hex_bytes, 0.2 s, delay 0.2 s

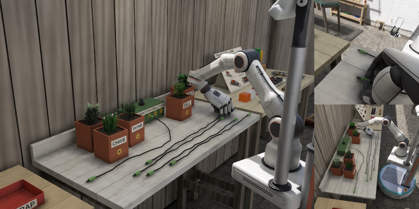R 402 726 1927, 24 93 28, 81 -3 -59, 0, tips 25 50 153, 26 78 156, 9 62 100, -14 57 90, -30 56 81. Base. Camera 1573, 0 33 95, 100 0 0

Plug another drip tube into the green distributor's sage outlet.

8578006F38087FF7E4FFF8067D28157F68288288028017D280280C7DD7F780B7E1800800800
